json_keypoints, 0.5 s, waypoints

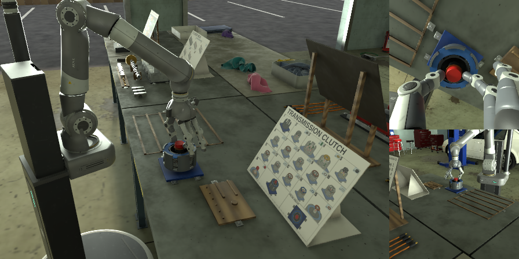R 361 -244 976, -2 1 -100, 17 -99 -2, 40, tips 0 -33 176, 30 96 176, 0 30 178, -30 95 176. Base. Camera -273 -1195 1601, 53 72 -45, 80 -60 0
{"arm": {"points": [363.6, -246.0, 1095.9, 356.3, -214.8, 976.4, 366.3, -273.8, 975.4], "thumb": [0.0, -33.3, 175.8], "index": [30.3, 96.5, 176.0], "middle": [0.0, 30.0, 177.6], "ring": [-30.3, 95.1, 176.1]}, "base": [0.0, 0.0, 0.000]}

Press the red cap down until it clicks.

{"arm": {"points": [361.3, -244.2, 1098.6, 355.3, -212.5, 978.7, 365.9, -275.2, 978.5], "thumb": [0.0, -34.3, 175.8], "index": [30.3, 123.5, 158.0], "middle": [0.0, 31.8, 177.6], "ring": [-30.3, 123.5, 157.5]}}
